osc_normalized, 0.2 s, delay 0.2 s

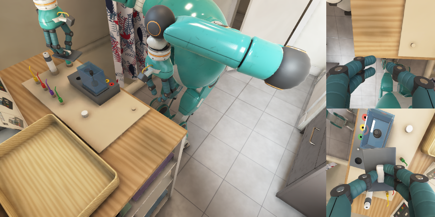R 535 -79 1062, -1 0 -100, 83 55 -1, 8, tips 0 -13 145, 12 12 147, -12 12 147. L 374 263 1016, -1 0 -100, 22 -98 0, 17, tips 0 18 146, 12 -16 147, -12 -16 146. Base. Camera 646 604 1451, -43 -49 -76, -78 62 4

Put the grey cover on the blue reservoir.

[-0.044, 0.092, -0.057, -0.001, -0.001, -0.200, 1.00, 0.000, 0.000, 0.000, 0.000, 0.000, 0.000, 0.000, 0.000, 0.000, 0.000, 0.000, 0.000, 0.000, 0.000, 0.000, 0.73, 0.000, 0.000, 0.000, 0.000, 0.000, 0.000, 0.000, 0.000, 0.000, 0.000, 0.000, 0.000]
